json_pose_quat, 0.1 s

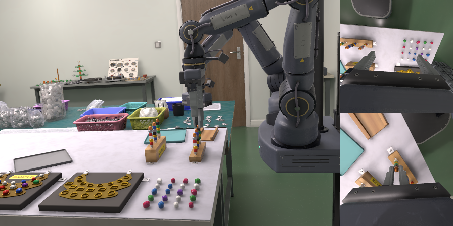R 403 50 958, 0 0 -100, -87 49 0, 12. L 363 330 1079, 0 0 -100, 0 100 0, 110. Base. Camera 208 1390 1297, 22 -95 -21, -98 -20 -8
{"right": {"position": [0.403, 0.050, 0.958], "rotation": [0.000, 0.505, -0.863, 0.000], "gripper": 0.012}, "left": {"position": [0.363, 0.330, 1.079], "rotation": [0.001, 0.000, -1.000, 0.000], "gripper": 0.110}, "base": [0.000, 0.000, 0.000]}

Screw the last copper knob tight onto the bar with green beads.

{"right": {"position": [0.403, 0.049, 0.957], "rotation": [0.001, 0.285, -0.958, 0.001], "gripper": 0.006}}
